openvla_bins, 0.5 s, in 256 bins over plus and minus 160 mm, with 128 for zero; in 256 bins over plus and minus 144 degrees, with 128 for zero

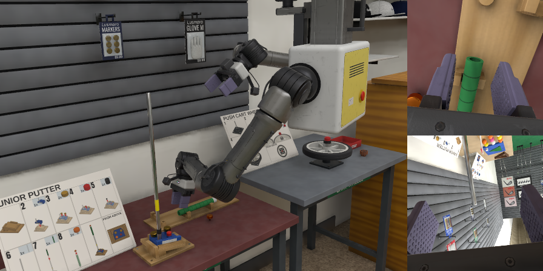R 45 -155 1329, -70 69 -17, 43 22 -87, 94. L -96 272 1630, -18 98 7, -63 -18 75, 42. Base. Camera 774, -4 -96 -27

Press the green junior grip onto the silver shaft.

128 128 128 128 128 128 255 127 130 128 128 128 129 115 128 128 128
